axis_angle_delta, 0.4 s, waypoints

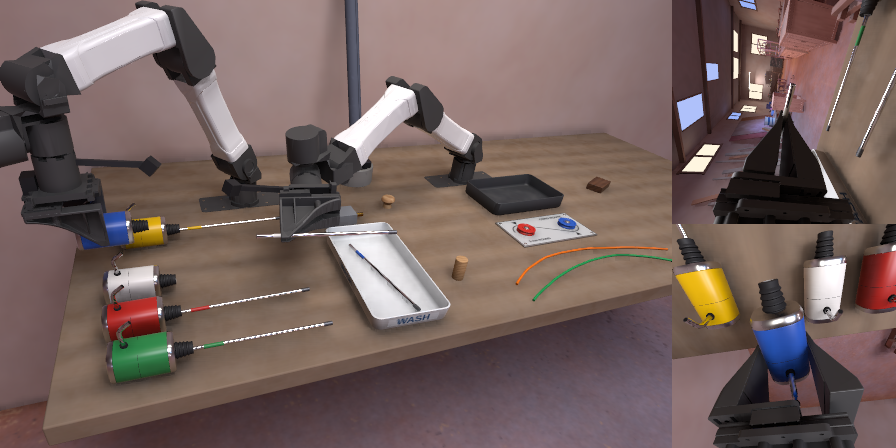R 289 -570 94, 3 1 -100, 100 5 3, 51. L 438 -303 139, 97 -21 -8, -7 4 -100, 5. Camera 1017 -463 520, -79 33 -51, 34 94 7

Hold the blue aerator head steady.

right position: 3.8 5.9 3.4; rotation: -0.06 -0.70 -0.72 12.0; gripper: 4.6
left position: 0.0 0.0 0.0; gripper: 0.0
